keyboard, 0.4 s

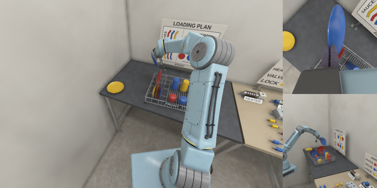R 98 411 749, -19 73 65, 87 -18 46, 2. Base. Camera 679, 0 73 68, 100 0 0

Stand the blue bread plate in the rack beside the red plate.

> d42 r50 s41 k5 e10 j12 x2
